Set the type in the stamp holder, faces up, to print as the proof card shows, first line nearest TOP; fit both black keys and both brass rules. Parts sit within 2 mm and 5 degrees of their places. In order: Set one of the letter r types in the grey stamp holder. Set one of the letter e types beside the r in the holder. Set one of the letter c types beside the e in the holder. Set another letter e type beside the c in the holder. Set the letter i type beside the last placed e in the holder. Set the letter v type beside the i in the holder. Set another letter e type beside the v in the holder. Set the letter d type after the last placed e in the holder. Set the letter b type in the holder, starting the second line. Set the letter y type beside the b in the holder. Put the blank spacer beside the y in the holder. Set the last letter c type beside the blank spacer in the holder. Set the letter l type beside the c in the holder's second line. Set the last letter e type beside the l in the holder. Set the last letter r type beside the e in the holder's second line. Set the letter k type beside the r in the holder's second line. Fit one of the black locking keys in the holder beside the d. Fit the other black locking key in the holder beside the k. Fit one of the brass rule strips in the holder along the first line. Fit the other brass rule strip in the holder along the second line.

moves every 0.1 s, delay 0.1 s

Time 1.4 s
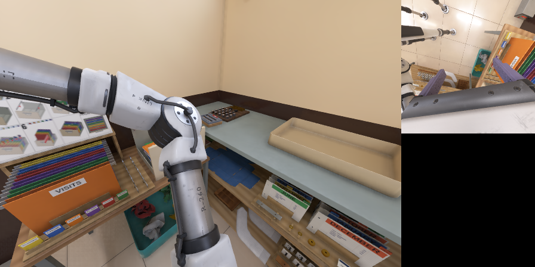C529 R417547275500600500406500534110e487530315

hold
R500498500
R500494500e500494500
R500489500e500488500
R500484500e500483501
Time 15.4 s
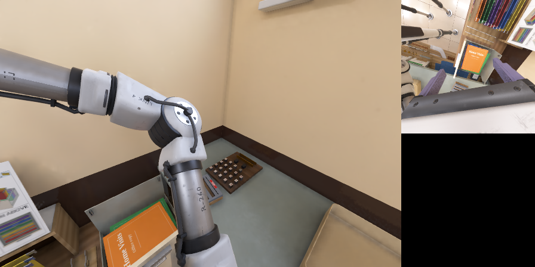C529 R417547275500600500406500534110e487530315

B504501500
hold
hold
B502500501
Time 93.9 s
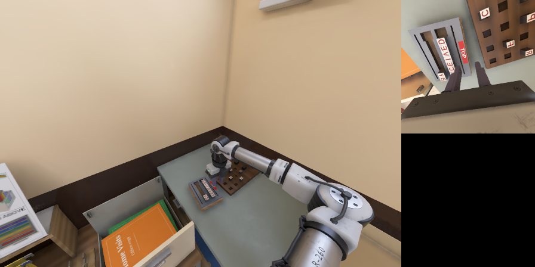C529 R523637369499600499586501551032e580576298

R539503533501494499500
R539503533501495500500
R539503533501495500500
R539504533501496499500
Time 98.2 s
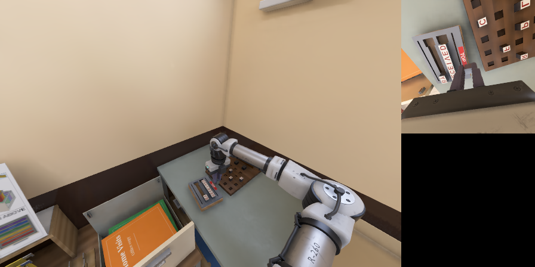C529 R518636369500600500587500549017e578576300

R466503475499501501500
R473504480
R480504485
R489503492
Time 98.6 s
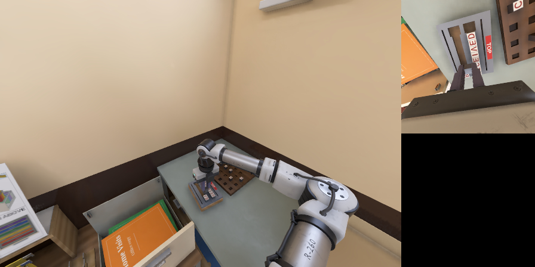C529 R504637358500600500588501547017e576575303

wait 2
R500500500
hold
R500502500
R500505500
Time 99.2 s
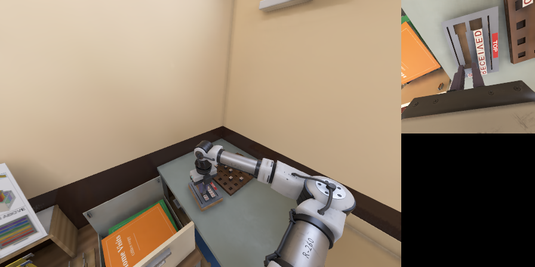C529 R503638357499600499588501548017e576576303

R500506500500501499500
R500506500
R500506500
R500506500
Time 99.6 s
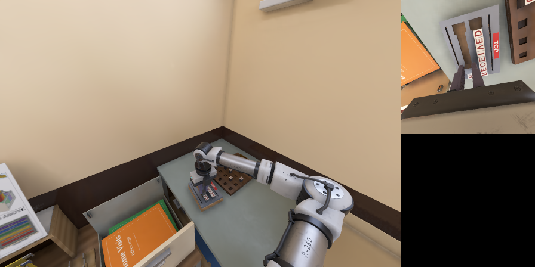C529 R503640357500600499588500547017e576576304

R500505500
R500505500
R500506500
R500506499
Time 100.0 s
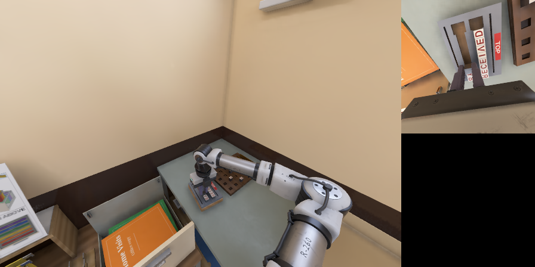C529 R503642357500600499588500547017e576577304

R501505498
R501505498
R501504499
R501504499499500500510
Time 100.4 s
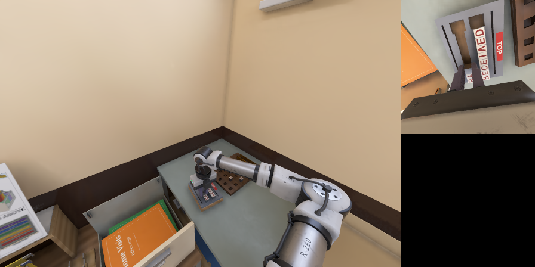C529 R503645357500600500588500547017e576579303

R501503499499500500507
hold
hold
hold
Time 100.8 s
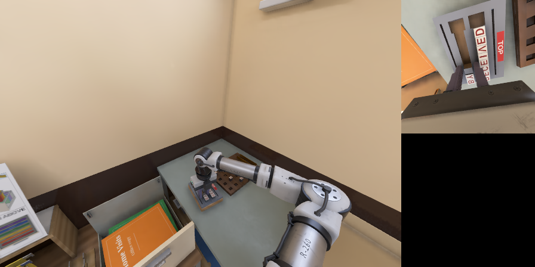C529 R503646357500600499588500547027e576579303

hold
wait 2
R499492500
R500484501
R504479509
